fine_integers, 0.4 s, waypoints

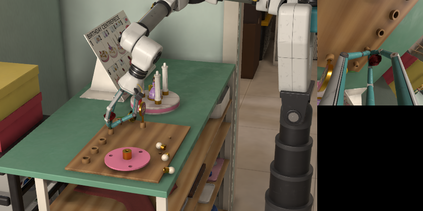R 592 167 46, 45 11 -89, 86 20 46, 2, tips 0 -7 199, 7 4 199, -7 4 199. Camera -169 1614 813, 34 -85 -40, -93 -37 -2
59197,16721,4632,17407,21914,5474,214,0,-660,19863,746,371,19905,-658,355,19922

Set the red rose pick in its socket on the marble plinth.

59204,16639,5737,17404,21909,5489,0,0,271,19546,-444,-265,19380,710,-379,19305
